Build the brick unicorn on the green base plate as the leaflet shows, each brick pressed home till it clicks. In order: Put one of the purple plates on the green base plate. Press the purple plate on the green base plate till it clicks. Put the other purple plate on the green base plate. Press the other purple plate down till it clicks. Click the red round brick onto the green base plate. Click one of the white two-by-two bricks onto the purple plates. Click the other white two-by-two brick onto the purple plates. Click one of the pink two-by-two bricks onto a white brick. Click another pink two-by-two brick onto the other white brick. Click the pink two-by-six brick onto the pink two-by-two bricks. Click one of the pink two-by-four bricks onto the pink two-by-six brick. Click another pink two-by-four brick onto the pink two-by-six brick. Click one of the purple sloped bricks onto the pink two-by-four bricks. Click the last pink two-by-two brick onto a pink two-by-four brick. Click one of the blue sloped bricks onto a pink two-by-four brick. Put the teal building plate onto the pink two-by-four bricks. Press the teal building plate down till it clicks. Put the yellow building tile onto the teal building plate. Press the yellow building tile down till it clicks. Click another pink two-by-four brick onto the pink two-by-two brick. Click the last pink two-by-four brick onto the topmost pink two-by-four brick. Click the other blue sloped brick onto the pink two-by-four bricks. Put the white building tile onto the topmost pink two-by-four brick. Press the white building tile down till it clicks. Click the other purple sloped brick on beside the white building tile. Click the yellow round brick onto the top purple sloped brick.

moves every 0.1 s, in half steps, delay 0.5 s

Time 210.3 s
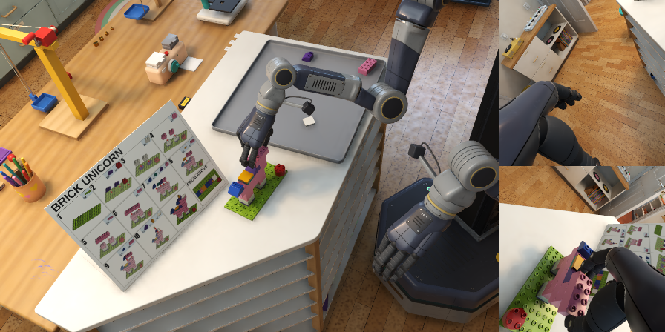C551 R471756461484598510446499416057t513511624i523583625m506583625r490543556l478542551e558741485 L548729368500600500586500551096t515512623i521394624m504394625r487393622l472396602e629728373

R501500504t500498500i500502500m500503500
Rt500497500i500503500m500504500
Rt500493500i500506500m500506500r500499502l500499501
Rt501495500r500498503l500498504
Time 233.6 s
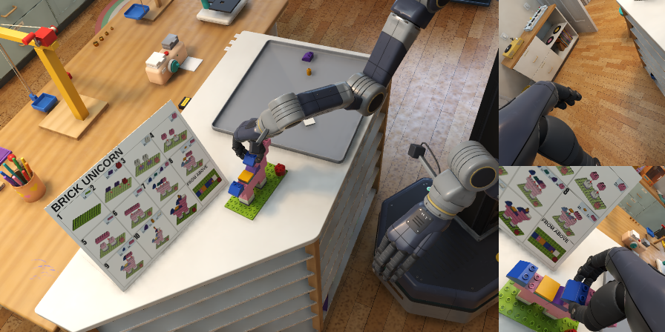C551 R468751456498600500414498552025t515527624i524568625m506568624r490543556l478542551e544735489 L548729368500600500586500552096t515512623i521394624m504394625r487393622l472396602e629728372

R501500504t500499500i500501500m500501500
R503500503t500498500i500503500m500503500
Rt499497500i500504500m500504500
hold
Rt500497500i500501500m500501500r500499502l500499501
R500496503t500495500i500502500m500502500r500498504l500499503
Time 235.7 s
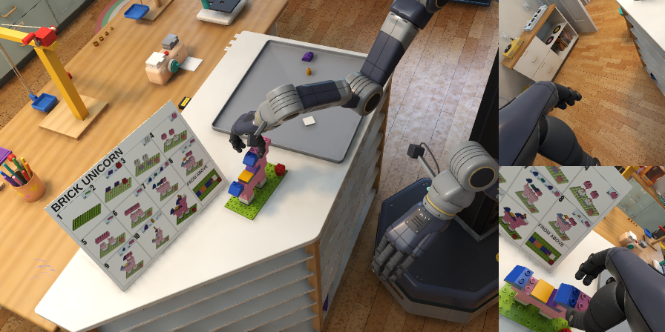C551 R468745456499600500414499552042t515518624i524575625m507575625r490541566l479540559e542733488 L548729368500600500586500551096t515512623i521394624m504394625r487393622l472396602e629728372

Rm501499494
Rm500500497
R503498506500498500500t500503501i500496501
R513498521500494500500t500511501i500488501
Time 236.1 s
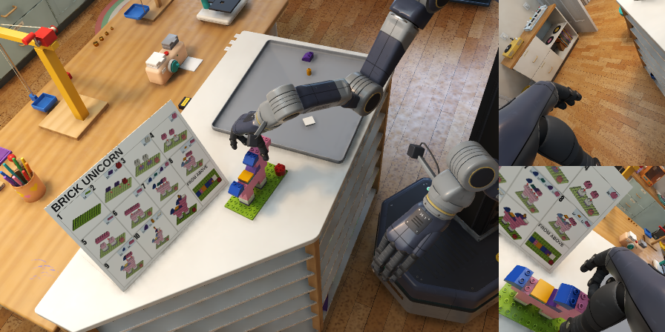C551 R468745456499600500414499552060t515497625i518598626m505545593r490541566l479540559e542733488 L548729368500600500586500551096t515512623i521394624m504394625r487393622l472396602e629728372

R525498538500488500500t500511501i500488501
R536500555500482500500t500511500i500491498
R545500569500478500500t500509496i500491489
R552500581500474500500t500511489i501488482
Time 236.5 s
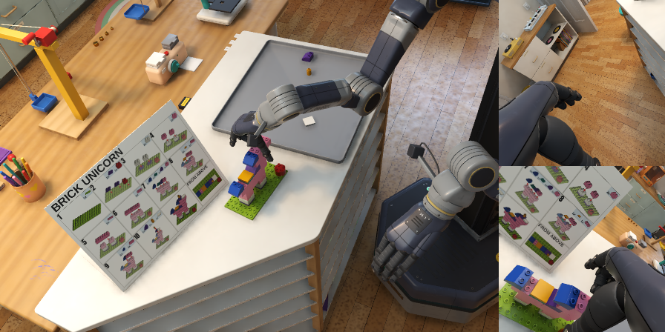C551 R468745456499600500414499552071t515488623i515604624m506543576r490541566l479539560e542733488 L548729368500600500586500551096t515512623i521394624m504394625r487393622l472396602e629728372

R556500585499472499500t501512483i501490485
R559500588500472497500t501510486i501498492
R559502588501472499500t500505493i500498499
R556512585500472500500t499498501i500499500
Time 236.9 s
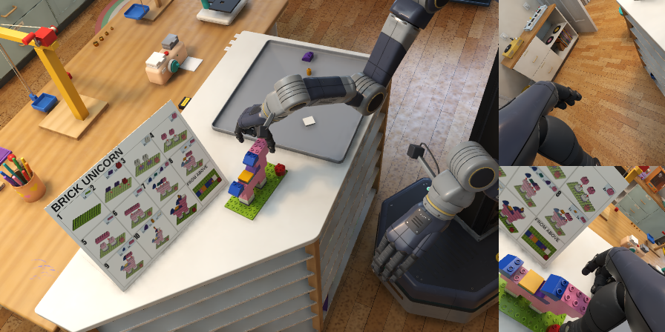C551 R473745463499600500410499544051t515500624i515590625m506544575r490541566l479539560e546739493 L548729368500600500586500551096t515512623i521394624m504394625r487393622l472396602e629728372

R555526581500470500500t500502500i501495499m500500498r500500499l500500499
R552544576501470499500t500502499i500499500m500500499r500499500l501500500
R546560570501472499500
R542570563500472500500m500500501r500500501
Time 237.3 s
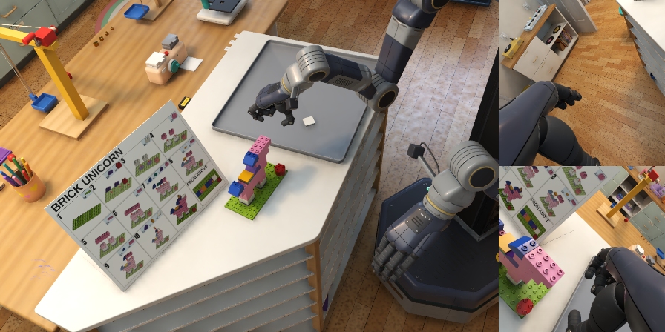C551 R483745478499600499404499527031t516514611i516577608m506544575r490541566l479539560e557748505 L548729369500600500586500551096t515512623i521394624m504394625r487393622l472396602e629728372

R538574556500472500500
R533570549500476500500
R527562541500478500500
R522548532500484500500
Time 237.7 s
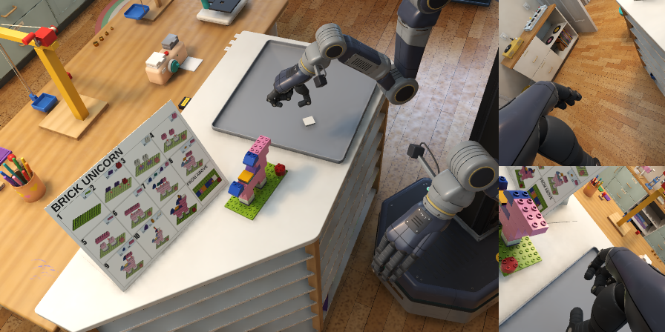C551 R496751498499600500400499503026t516518607i517574607m506544573r490540565l479539559e575754516 L548729369500600500586500551096t515512623i521394624m504394625r487393622l472396602e629728372

R516534524500488500500
R510518513
hold
hold
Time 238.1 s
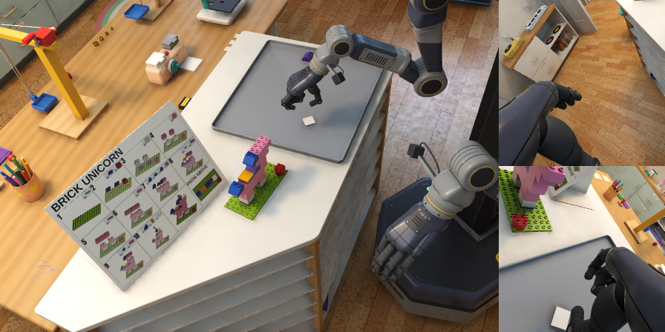C551 R504766511500600500402500482026t516519607i516575608m506544574r490540566l479539560e597753521 L548729369500600500586500551096t515512623i521394624m504394625r487393622l472396602e629728372

hold
R500514500
R500532500
R500544500
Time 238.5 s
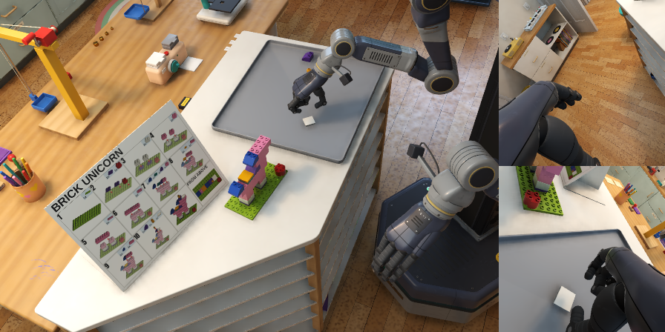C551 R508774516499600500404499473026t516519607i516575608m506544574r490540566l479539560e604752520 L548729369500600500586500551096t515512623i521394624m504394625r487393622l472396602e629728372

R501548501
R501544501
R501532501
R501518501
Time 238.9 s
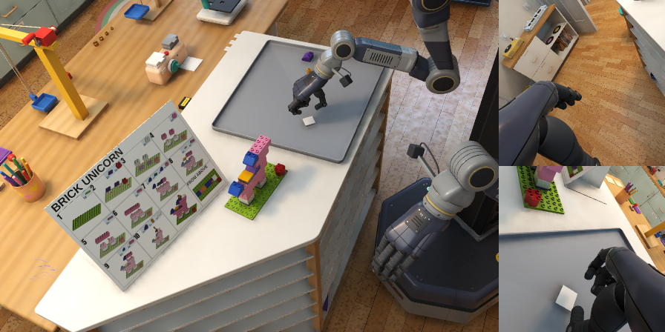C551 R508777516500600500404500473026t516519607i516575608m506544574r490540566l479539560e604752520 L548729368500600500586500551096t515512623i521394624m504394625r487393622l472396602e629728372

hold
hold
Rt501504500i501496501
Rt501505500
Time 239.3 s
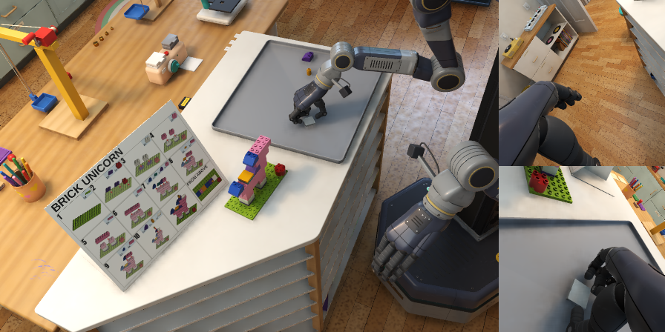C551 R508786516500600500404500473026t516519607i516575608m506544574r490540566l479539560e607751521 L548729369500600500586500551096t515512623i521394624m504394625r487393622l472396602e629728372

Ri501495500
Ri500495500
Ri500495500
Rt500502500i500495500
Rt500499500i500499500
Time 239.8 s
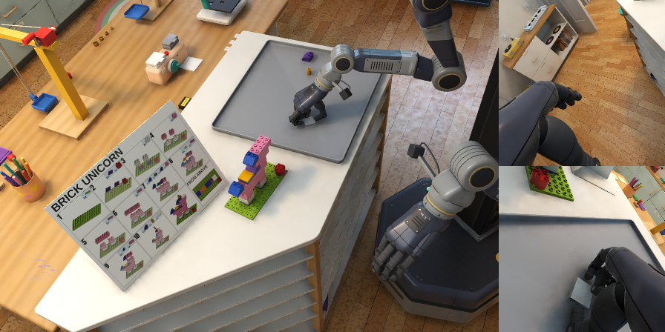C551 R507787516499600500404499473025t516519607i516574607m506544574r490540566l479539560e608751521 L548729368500600500586500551096t515512623i521394624m504394625r487393622l472396602e629728372

Rt500502499i500498499m500500499r500500499l500500499
Rt500504498i500496498m500500497r500500497l500500497
Rt501505498i501495498
Rt500505499i501494499m500500497r500500497l501500497
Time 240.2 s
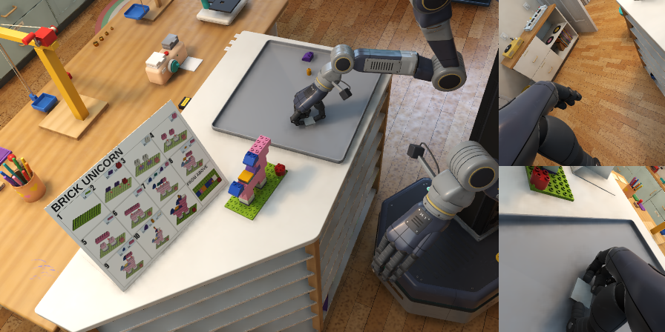C551 R507787516499600500404499473017t517523606i517568607m506544574r490540566l479539560e608751521 L548729368500600500586500552096t515512623i521394624m504394625r487393622l472396602e629728372

Rt500505499m500500497r500500497l501501497
Ri501493498m500500497r500500497
Rm500500497r500500497l500500498
Rm501500497r500500497l500500498
R501500501
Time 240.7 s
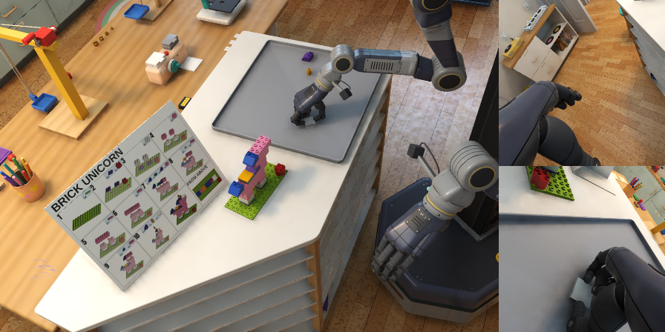C551 R508788516499600500404499473016t517525606i517567607m506544571r490540564l479539557e608751521 L548729368500600500586500551096t515512623i521394624m504394625r487393622l472396602e629728372

R501488501m500500497r500501498l500501498
R500474503500498500500
R499454501500494500500
R499440499499488499500m500501498r499501499l500501499
